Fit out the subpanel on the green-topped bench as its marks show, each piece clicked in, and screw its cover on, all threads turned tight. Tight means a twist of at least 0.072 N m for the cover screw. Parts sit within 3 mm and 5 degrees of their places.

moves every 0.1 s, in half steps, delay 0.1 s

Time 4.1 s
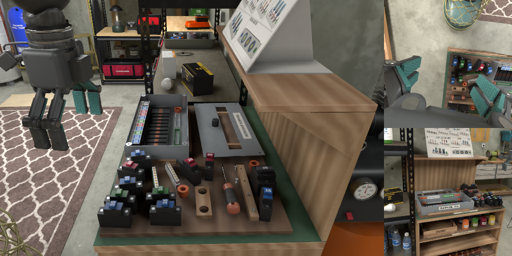C530 R450562357501600500515500599112e371457280

hold
B500500504
B500500514
R501500502 B500500527
R502500506 B500500540
B500500552
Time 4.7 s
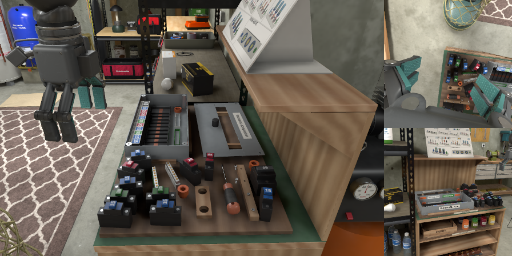C530 R452562365501600500510500600112e375457282

B500500561
R499500503 B500500569
B500500574
R499500503 B500500577
B500500575
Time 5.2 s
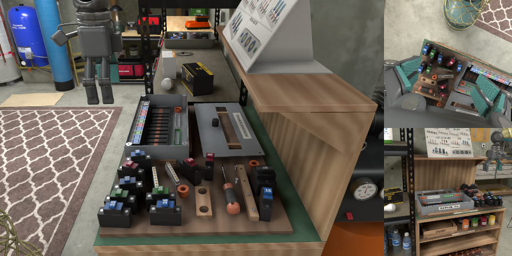C530 R453562402501600500485500599112e398457302

B500500573
B500500567
B500500558
B500500549
B500500537
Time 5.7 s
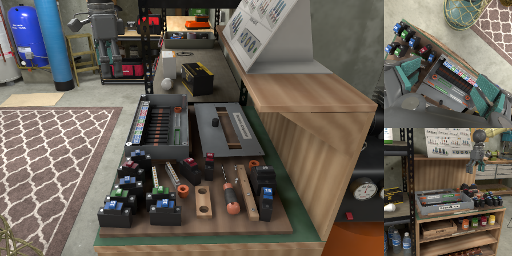C530 R444562439501600500461500592112e416457330

B500500524
R501498497 B500500511
R501500496
R501500496
hold
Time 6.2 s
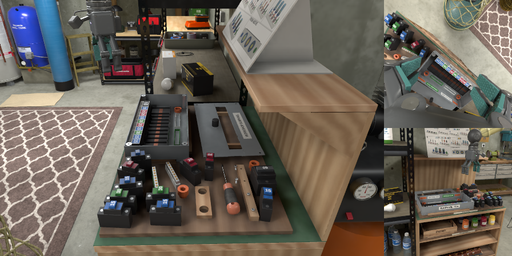C530 R441562447501600500456500590112e421457339

hold
hold
hold
R500486500
R501474497500498500500
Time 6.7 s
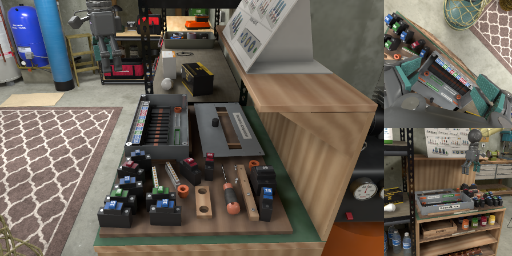C530 R441562447500600500456500590112e421457338

R506470481500490500500
R517474458500480500460
R530482430500466500460e521530416
R539488408498454501460e528544394
R545496399498450501460e528552388
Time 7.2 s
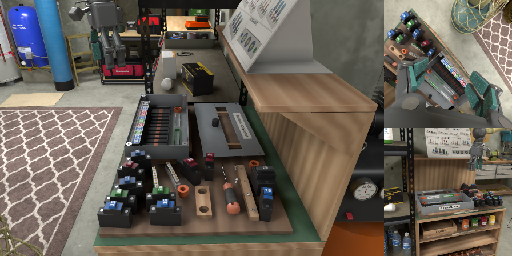C530 R446555436501600501439500579078e422460326

R544504397500448500500e524558388
R540522403500450500500e523564396
R538544410498452501500e523566409
R533570425498460501500e525564432
R525590444498470501500e528558452
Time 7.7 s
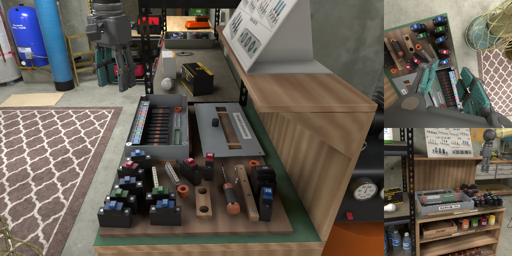C530 R457561410500600501410500544052e428476298

R515602465497482499500e530548477
R507610478497490499500e532540495
R501612491500496500500e533534509
R499608498500498500500e534530518
R498592501e529524522
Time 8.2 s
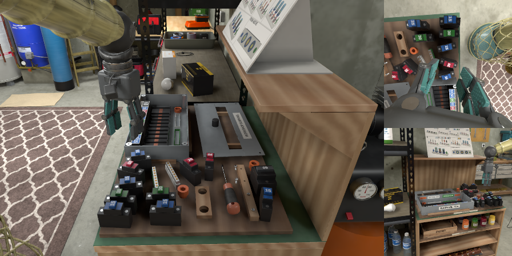C530 R461590402499600500405499532052e437489292

R498570501e523518517
R498544501e514512510
R498522501
R498510501
hold
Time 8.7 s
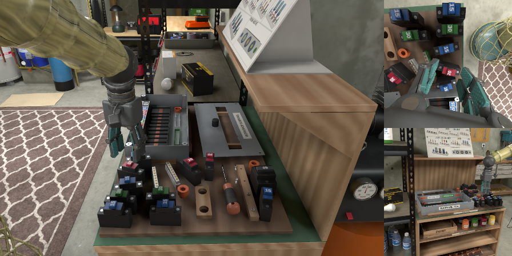C530 R461605402500600500405500532052e442494296

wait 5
R499500503
hold
hold
hold
R498504505
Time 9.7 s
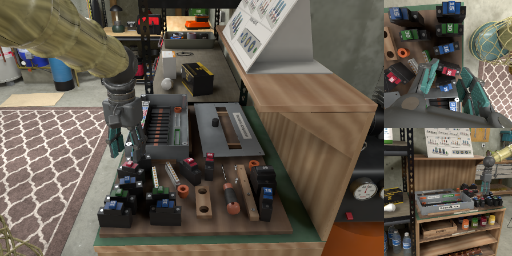C530 R461605402500600500405500532052e443494296

R497510510
R495522517502498499500
R494532519501498497500
R495542515e520512527
R496546512
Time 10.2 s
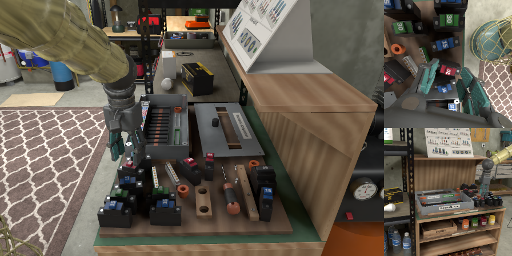C530 R460610406501600500405501531052e445494301

R498540505
R499530503
R498516501
R498508501
hold
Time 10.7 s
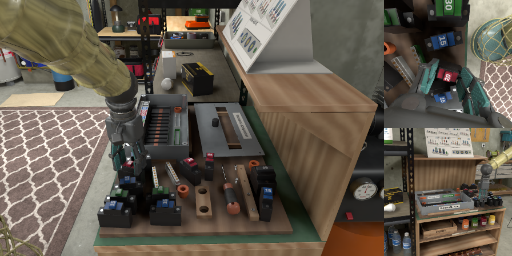C530 R460619406501600500405501531052e449497306

hold
R500500500500500500478
hold
hold
R499498503
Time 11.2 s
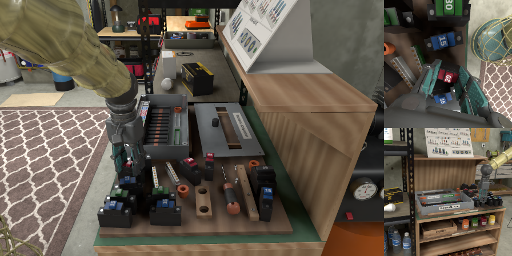C530 R460619406501600500405501531041e449497306

hold
hold
hold
R500486500
R500470500
R498444501e482486479
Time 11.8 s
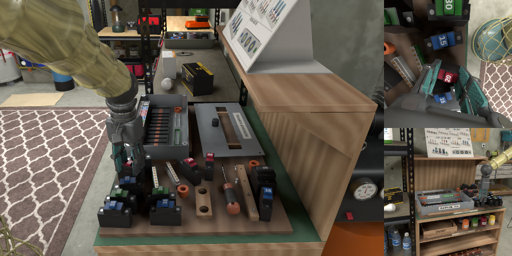C530 R460618406501600500405501531041e448496305

R498426505e479482476
R502424518500496500500
R507438538500494500500
R513458567498490501500
R515476590498486501500e523490583
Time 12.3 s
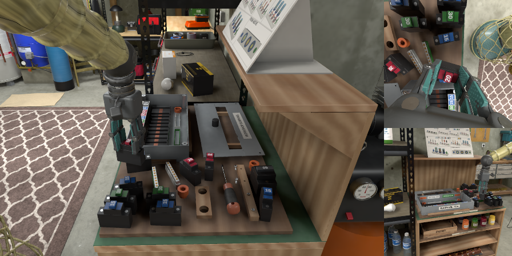C530 R460603409501600501404501529041e444491303

R518490604500484500500e530500596
R520498605502484499500e528504598
R520500605502484499500e525508599
R521502607502484499500e523514600
R519506608502484499500e522518598
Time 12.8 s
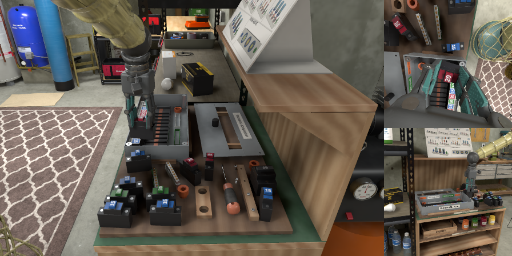C530 R465598437500600500401500515041e451490329

R519512608502484499500e520524599
R519524601502486499500e520532597
R518536591502486499500
R513544567502490499500
R507544538502494499500
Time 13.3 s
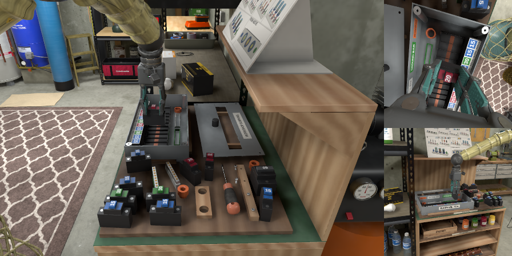C530 R471603464500600500400500501041e456497356

R503532516
R501520504
hold
R500504500
R500500500
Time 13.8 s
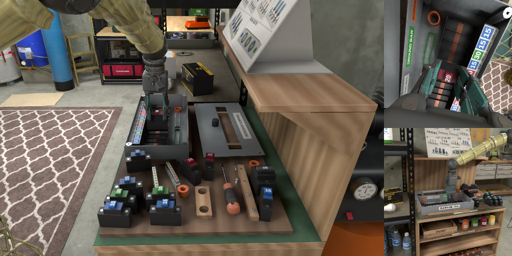C530 R472611470500600500400500498041e458501362

hold
hold
R497504499499498498500
R495508498e503506501
R496516499
R497520499
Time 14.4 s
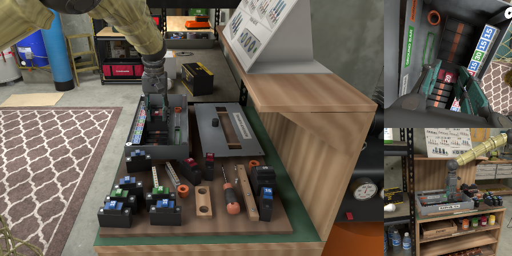C530 R471612469501600500400501497041e458502362

R498518501
R498512501
hold
hold
hold
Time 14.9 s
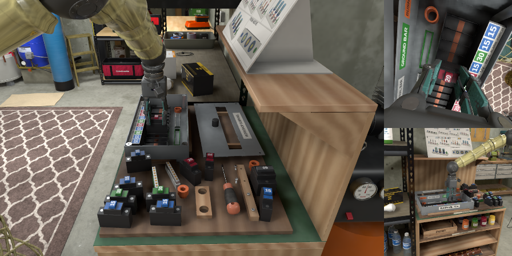C530 R471616469500600501400501497041e458503363

R500508500
R500514500
R500524500
R499532498
R499534498
hold
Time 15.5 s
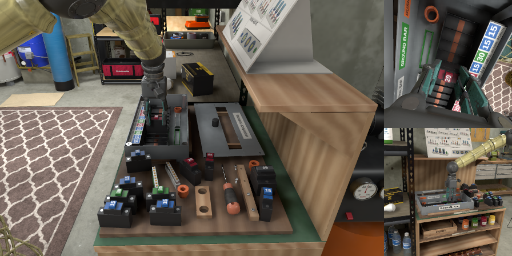C530 R471616470501600501400501497041e458503364

R499526498
R499516498e504508499
R499506498e503506497
R499500498
R499496498
hold
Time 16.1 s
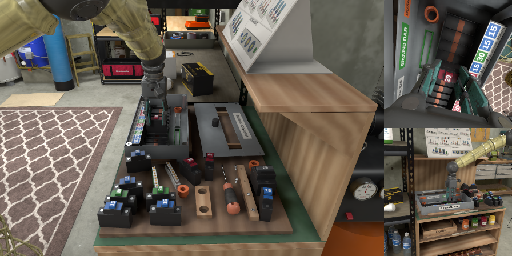C530 R471616470501600501400501497041e458504363

hold
R499496498500500500510
R499496498500500500507
hold
hold
hold
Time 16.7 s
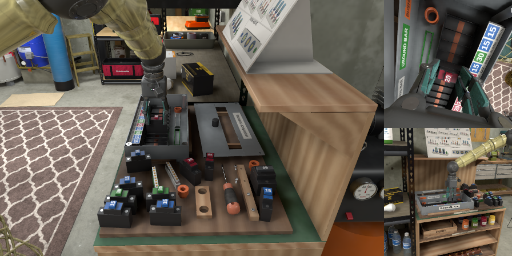C530 R471615469501600501400501497048e458503363

hold
R498488501
R499476498
R497470484500498500500
R494474464
R491478438500496500500e497484437
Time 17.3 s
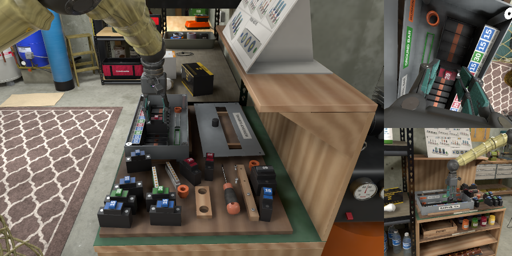C530 R471612468501600501400501497048e457501361

R489484415498496501504e498486416
R486490401498494501500e494486406
R483494400500494500500e490488402
R483496398500494500500e489494398
R485498397498494501500e485496399
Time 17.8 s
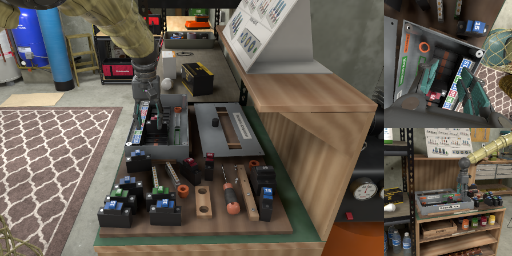C530 R467608446501600501400501492052e456497338

R484498395499494503500e483500398
R485500397499494503500e480506397
R485500397498494501500e476510396
R485502397498494501500e473516395
R483504400498494501500e470520398
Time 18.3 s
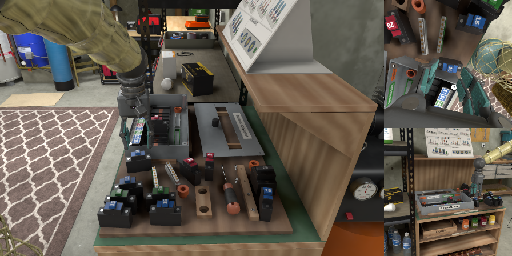C530 R464608420500600501401500487052e451498310

R485506405e470524403
R488510424498496501500
R491510446
R496510472498498501500
R499510490
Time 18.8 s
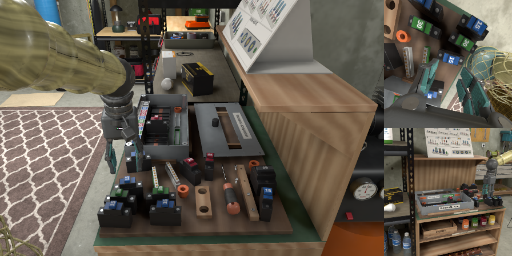C530 R460610395500600501402500483052e444504286

R497506499
R498502501
hold
hold
hold
R500504500499500498500
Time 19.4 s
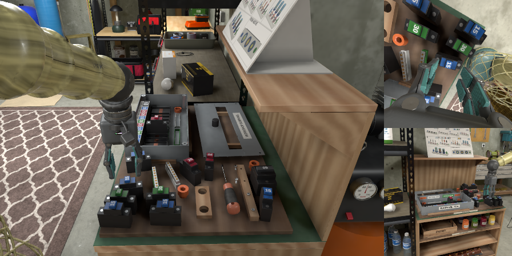C530 R460611394500600500402500482052e443504285

R502510499
R503520501499498498500
R503528501
R500528500e509510507
R500520500e508512504
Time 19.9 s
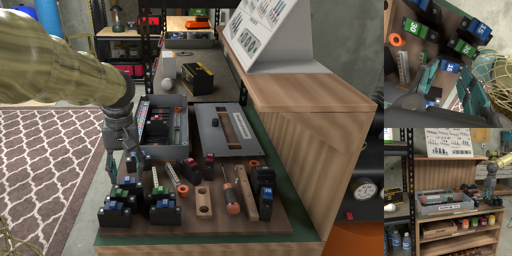C530 R460616394501600500402501481052e445505287

R500512500e505508502
R498508501e503504503
Re501502504
hold
R500498500500500500478
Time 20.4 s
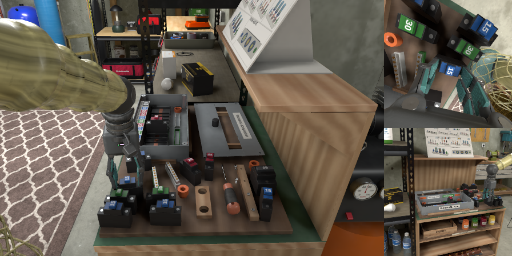C530 R460619393501600500402501481052e446507288

hold
hold
hold
hold
hold
R499486503
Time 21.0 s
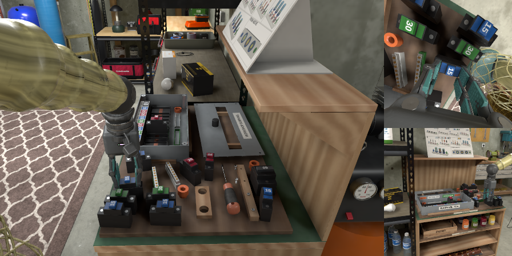C530 R461619393501600500402501481041e446507288

R499470503500502500500
R498444507500510500500e485480493
R501424515499520498500e482472498
R503424527498536501500
R505434538498550501500
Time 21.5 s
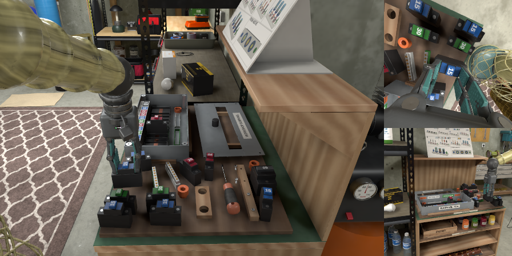C530 R461606395501600500400501492041e443503286

R507452544500558500500
R507468544500562500500e498462547
R507480544500564500500e503468550
R507488544502562499500e500466555
R508492546501564497500e499464558
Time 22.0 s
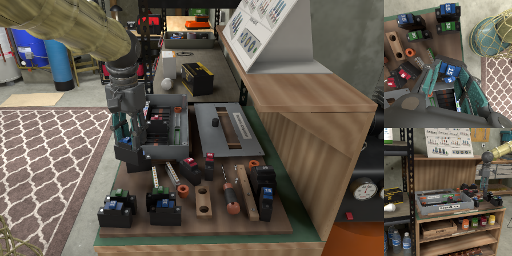C530 R463596407500600499412501547041e441491298

R505496545499564498500e500468559
R505498545500562500500
R507500544502562499500
R507498544502564499500e494470560
R507498542500564500500e494472560
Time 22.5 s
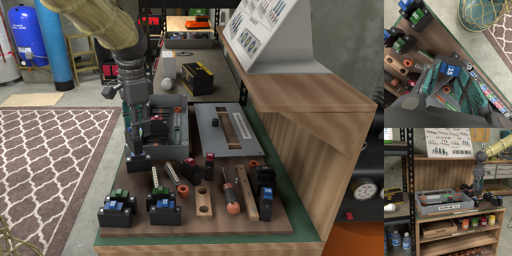C530 R465596419501600500453500588041e441482315

R507498542500564500500e492472562
R507498544500562500500e489472565
R507498544500562500500e487472566
R507498544501564497500e485474565
R507498544499564498500e483476565
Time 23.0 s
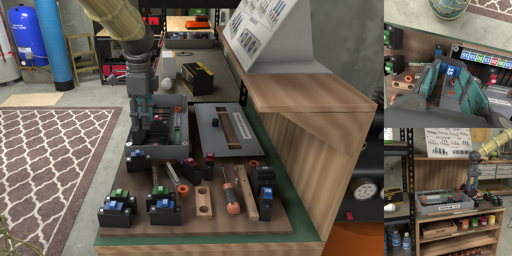C530 R467596430500600500511500599041e438474332

R505498545500562500500e482478568
R505500545500562500500e481478566
R507500542502564499500e481480566
R507500542502562499500e479482565
R507500542500562500500e475484568
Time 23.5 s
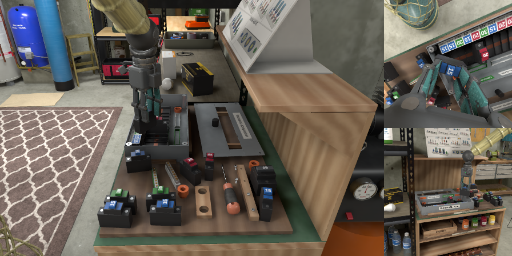C530 R469596442500600500565500576041e434468350

R507500544500564500500e476488570
R507500544499564498500e475488568
R507502544499562498500
R507506542502558499500
R506508534502548499500
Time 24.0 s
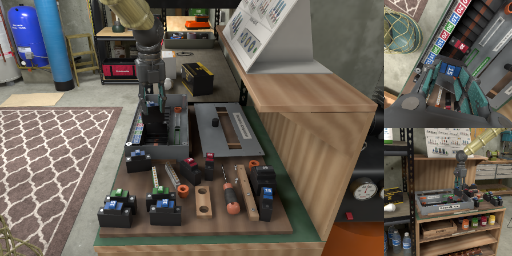C530 R471596454500600500596500527041e427465370

R503508527500538500500e487502541
R501510515500524500500
R500510506500512500500
R501504502
hold
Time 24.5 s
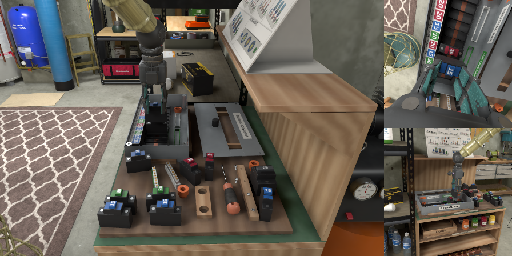C530 R472599459500600500600500502041e424465380

R500500500
hold
hold
R498498501
hold
hold
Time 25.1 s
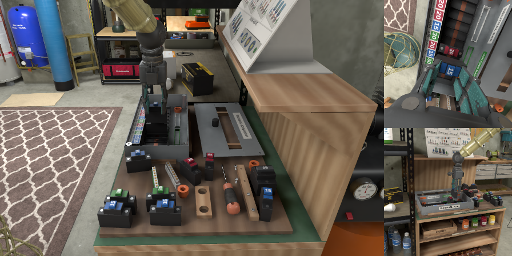C530 R472600459500600500600500502041e424465380

R496504501502498499500
R494510502
R494524502
R496536501499500498500
R498548501e513520519
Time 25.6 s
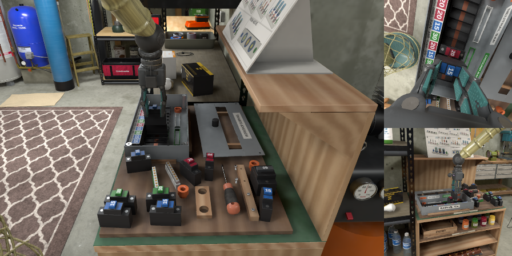C530 R471603459500600501600500503041e424466381

R498552501
R499546498
R499532498
R498520501
R498510501
